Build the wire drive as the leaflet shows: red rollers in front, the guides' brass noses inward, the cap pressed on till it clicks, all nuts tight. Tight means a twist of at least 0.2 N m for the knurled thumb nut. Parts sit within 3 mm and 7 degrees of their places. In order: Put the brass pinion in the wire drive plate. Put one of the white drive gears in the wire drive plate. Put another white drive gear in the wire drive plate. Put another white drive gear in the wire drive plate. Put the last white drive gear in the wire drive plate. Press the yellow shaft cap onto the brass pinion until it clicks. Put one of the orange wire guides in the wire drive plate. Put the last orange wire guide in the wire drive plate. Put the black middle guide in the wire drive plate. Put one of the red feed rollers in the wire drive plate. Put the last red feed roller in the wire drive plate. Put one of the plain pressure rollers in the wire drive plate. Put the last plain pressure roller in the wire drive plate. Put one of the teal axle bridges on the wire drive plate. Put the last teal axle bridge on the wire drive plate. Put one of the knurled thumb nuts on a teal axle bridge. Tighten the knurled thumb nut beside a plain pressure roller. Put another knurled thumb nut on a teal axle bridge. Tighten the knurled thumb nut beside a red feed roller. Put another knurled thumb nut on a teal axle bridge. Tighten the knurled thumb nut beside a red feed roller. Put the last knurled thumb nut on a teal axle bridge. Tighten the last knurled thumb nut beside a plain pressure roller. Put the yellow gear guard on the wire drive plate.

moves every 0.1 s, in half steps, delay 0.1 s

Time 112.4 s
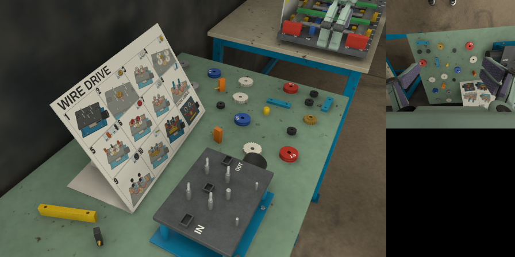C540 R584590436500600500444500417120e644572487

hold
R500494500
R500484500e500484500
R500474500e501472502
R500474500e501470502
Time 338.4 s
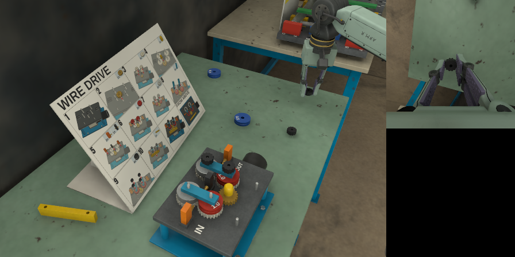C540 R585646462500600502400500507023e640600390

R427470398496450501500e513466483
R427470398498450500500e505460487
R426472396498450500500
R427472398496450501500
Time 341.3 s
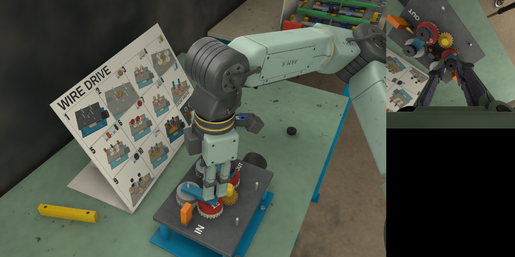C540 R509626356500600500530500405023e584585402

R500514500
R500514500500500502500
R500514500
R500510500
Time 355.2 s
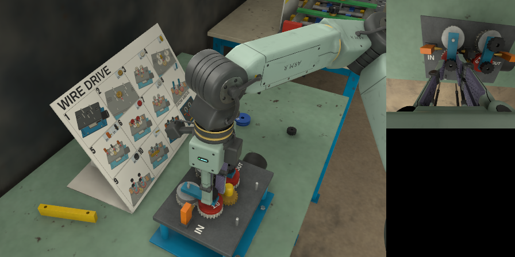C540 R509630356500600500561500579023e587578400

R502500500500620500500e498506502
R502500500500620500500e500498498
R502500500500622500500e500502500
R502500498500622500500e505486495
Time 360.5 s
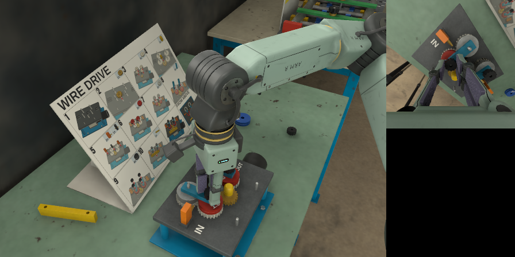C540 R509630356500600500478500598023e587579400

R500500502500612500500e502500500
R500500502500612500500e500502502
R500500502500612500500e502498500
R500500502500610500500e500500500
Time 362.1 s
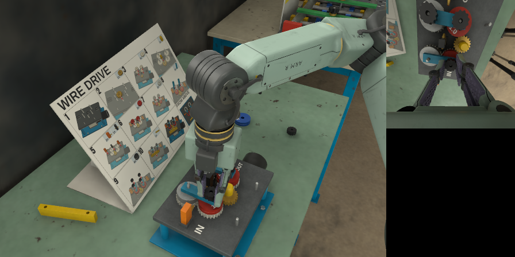C540 R509631356500600500594500465023e588577400

R500500500500528500500
R500500500500518500500
hold
R500500498500504500500
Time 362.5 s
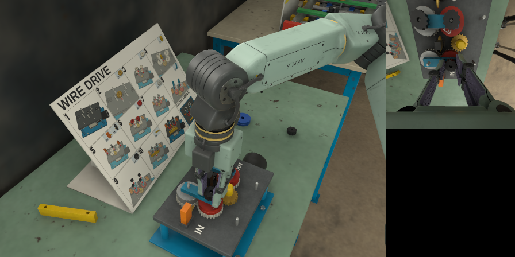C540 R509631356500600500587500450024e589574398

hold
hold
R500500500500514500500
R500500500500524500500e504494497
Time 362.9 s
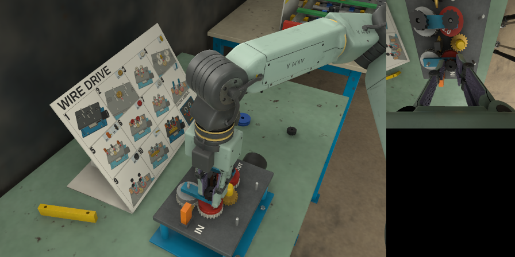C540 R509631356500600500586500449023e589574398

R500500498500530500500e499508504
R500500500500528500500e494520509
R500500500500518500500
hold
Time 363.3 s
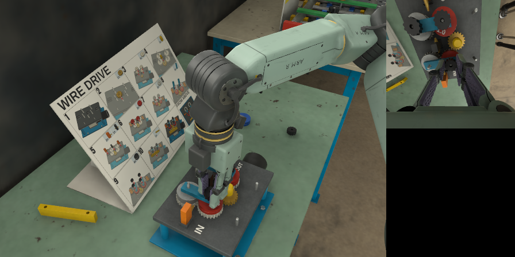C540 R509631356500600500575500434024e588576399

hold
R500500500498502500510
R500500500498502500507
R500500500500502500500
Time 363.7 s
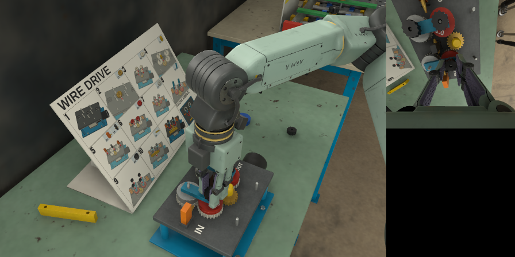C540 R509631356500600500574500432026e588576399

hold
hold
hold
R500474500500496500500
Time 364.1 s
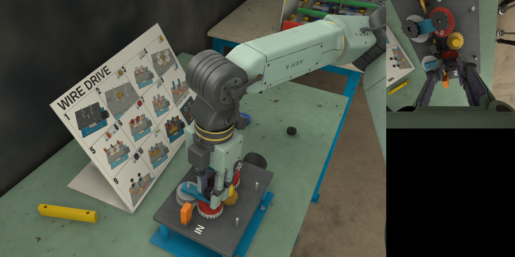C540 R509631356500600500573500432031e588575399

R502446502500488500515
R510436510500464500500e502504502
R519444525500442500500e511526512
R539474553500432500500
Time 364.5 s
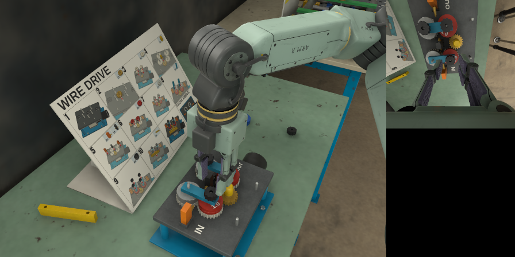C540 R511619359499600500588501452043e590576399

R561504580500428498500e578544511
R576522595500424498500e607530497
R579526598502422500500e618514480
R576526597502422500500e609510472
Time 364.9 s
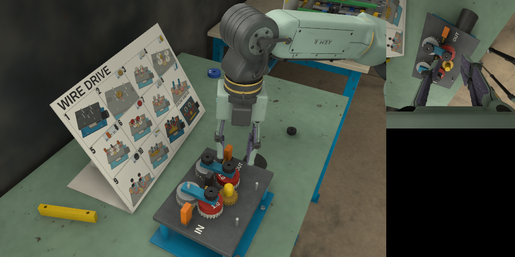C540 R525621377499600500600501504046e610584399

R579528600502420500500e602514467
R577528599500420500500e589516468
R577528599500420500500e578508464
R577526599502420500500e568506464
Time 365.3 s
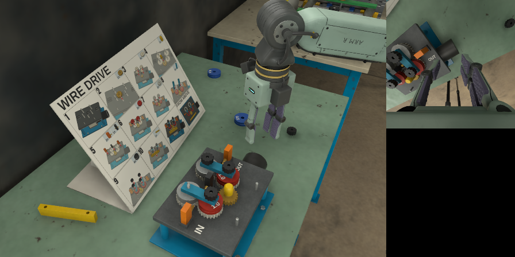C540 R542627399499600499580501560046e630587392

R576526597502422500500e556506466
R579528600502420500500e547514472
R576528597502420500500e538506474
R574532595502418500500e529514482
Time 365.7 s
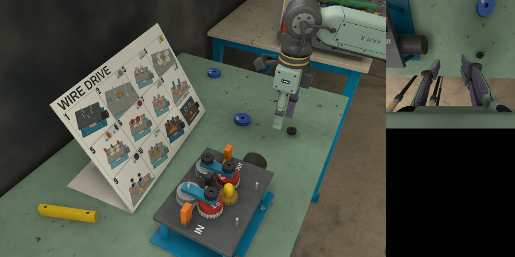C540 R557632417499600499541501591046e639589387

R567538589504420499500
R555558573502420500500
R539574551502422500500
R520572529502438500500
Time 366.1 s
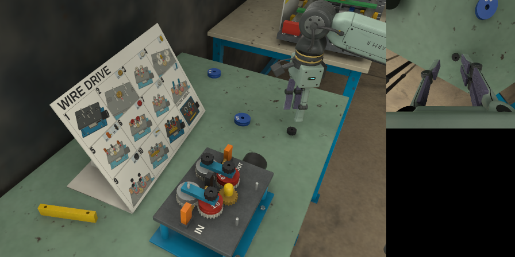C540 R571645435499600499476501597046e645599385

R506558511502456500500
R500534502502476500500
R498510500502492500500
hold
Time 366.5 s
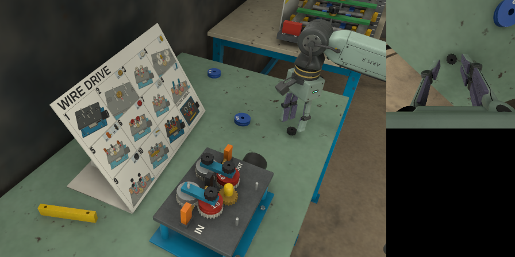C540 R572653436500600500457500590046e646604385

hold
R500500500
hold
R500508500
R498522502
R498528502
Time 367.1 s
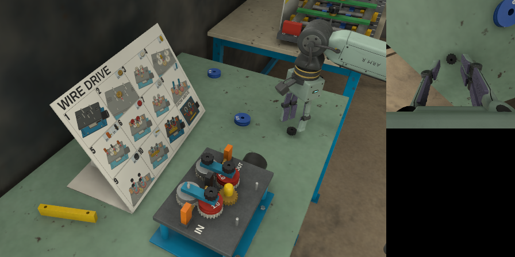C540 R572654436500600500457500590046e646605386

R498526502
R500522502
R500520500
R500514500
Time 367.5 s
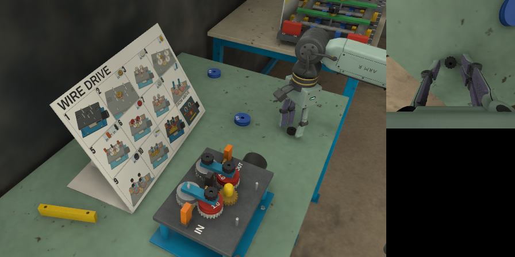C540 R572658437500600500457500590046e646607386

R500506500
R500502500
R500500500500500500460
R500500500500500500460
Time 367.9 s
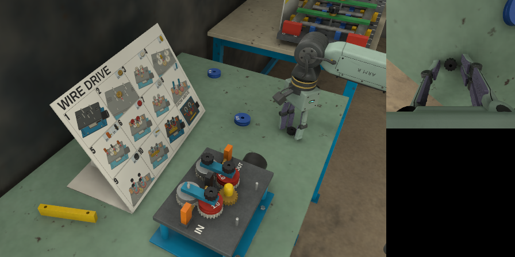C540 R572661437500600500457500590046e646608386

R500500500500500500460
R500500500500500500460
hold
hold
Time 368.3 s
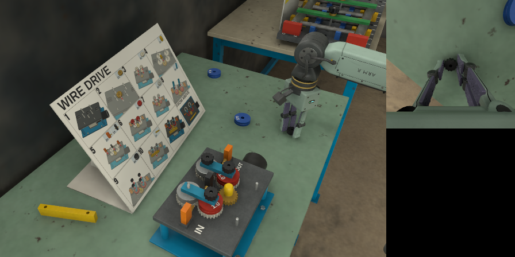C540 R572661437500600500457500590024e646608386

hold
hold
hold
hold
